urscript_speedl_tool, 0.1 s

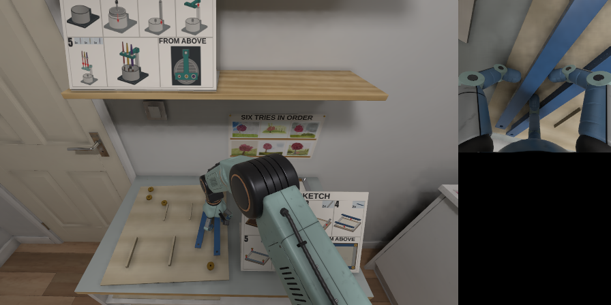R -58 762 469, 0 100 1, -100 0 -4, 46, tips 0 -31 133, 27 16 133, -27 15 133. Base. Camera 771, 0 63 78, 100 0 0

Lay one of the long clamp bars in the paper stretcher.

speedl(in_tool([0.000, 0.000, 0.000, 0.00, 0.00, 0.00]), a=5)
rq_move(209)
set_thumb([0.000, 0.000, 0.000])
set_index([0.000, 0.000, 0.000])
set_middle([0.000, 0.000, 0.000])
set_base([0.000, 0.000, 0.00])
